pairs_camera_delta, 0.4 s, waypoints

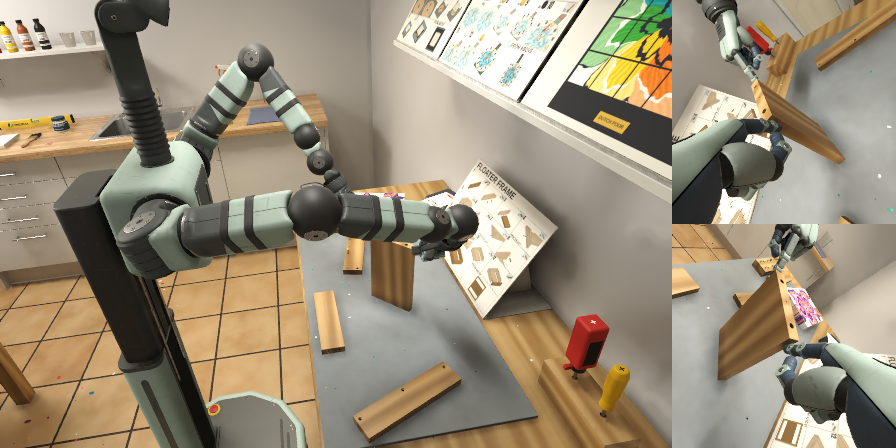R 223 100 974, 7 85 52, -14 -51 85, 0, tips 28 65 80, 30 100 99, 5 34 54, -8 32 50. L 44 15 1131, 5 84 53, -86 -24 45, 0, tips 27 -66 79, 25 -100 99, 5 -34 53, -9 -32 49. Base. Camera 816, -7 -85 -53

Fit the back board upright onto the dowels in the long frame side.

R: position x=+6 y=-1 z=-6 rotation rx=+0.2 ry=-0.3 rz=+0.0 thumb thumb_x=+0 thumb_y=+0 thumb_z=+0 index index_x=-5 index_y=-2 index_z=+1 middle middle_x=+0 middle_y=+0 middle_z=+0 ring ring_x=+0 ring_y=-1 ring_z=+0 | L: position x=-7 y=-5 z=+2 rotation rx=-0.2 ry=+0.1 rz=-0.2 thumb thumb_x=+0 thumb_y=+0 thumb_z=+0 index index_x=+0 index_y=-2 index_z=-1 middle middle_x=+0 middle_y=+0 middle_z=+1 ring ring_x=+0 ring_y=+0 ring_z=+0 | base forward=+0 left=+0 turn_left=+0.0
